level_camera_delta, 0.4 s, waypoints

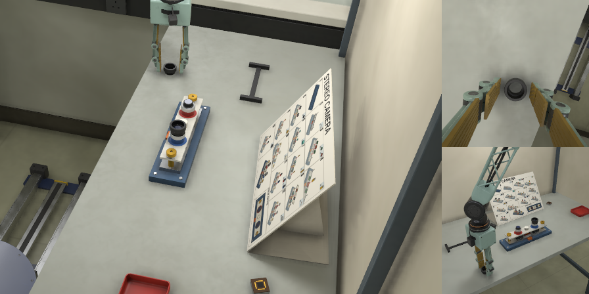R -87 1017 1515, 0 100 0, -100 0 1, 59. Base. Camera 1851, 5 67 74, 100 -8 0

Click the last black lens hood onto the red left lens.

R500500500500500500472 B500500500
